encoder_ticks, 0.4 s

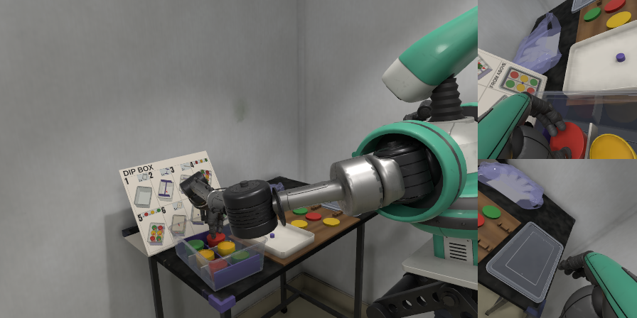R joints -32 57 63 140 74 -85 18, 352 -386 999, 1 0 -100, 100 1 1, 96, tips 15 -12 123, 21 106 124, 4 106 125, -13 107 122, -28 104 102. L joints 80 55 -78 74 107 -56 -46, 599 276 854, 0 1 -100, -57 82 1, 22, tips 15 -28 124, 23 -65 125, 6 -65 125, -10 -40 66, -22 -39 60. Torso joints 226. Base. Camera -221 845 1341, 74 -62 -24, -65 -76 -5
1688,2694,2770,3638,2886,1081,2257,96,15,-12,123,21,106,124,4,106,125,-13,107,122,-28,104,102,2960,2672,1155,2887,3261,1410,1521,22,15,-28,124,23,-65,125,6,-65,125,-10,-40,66,-22,-39,60,226,0,0,2048

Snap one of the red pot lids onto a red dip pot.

1689,2706,2765,3634,2885,1084,2265,96,15,-12,123,21,106,124,4,106,125,-13,107,122,-28,104,102,2939,2656,1156,2857,3266,1421,1497,23,15,-28,125,23,-67,126,7,-67,126,-10,-40,67,-21,-39,60,225,0,0,2048
